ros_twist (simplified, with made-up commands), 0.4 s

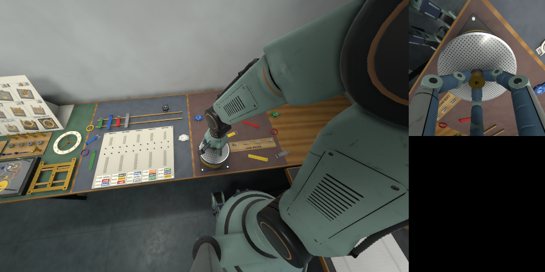R 267 131 932, 1 0 -100, 98 20 1, 20, tips 0 -18 145, 16 9 146, -15 9 145. Base. Head -6 63. Camera 35 203 1510, 45 -5 -89, -11 -99 0

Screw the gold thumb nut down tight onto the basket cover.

twist: {linear: {x: 0.000, y: -0.001, z: -0.001}, angular: {x: 0.01, y: -0.01, z: -2.07}}
gripper: {position: 0.005}
thumb: {thumb_x: 0.000, thumb_y: 0.000, thumb_z: 0.000}
index: {index_x: 0.000, index_y: 0.000, index_z: 0.000}
middle: {middle_x: -0.001, middle_y: -0.004, middle_z: 0.000}
cmd_vel: {linear: {x: 0.000, y: 0.000}, angular: {z: 0.000}}
head: {pan: 0.00, tilt: 0.00}
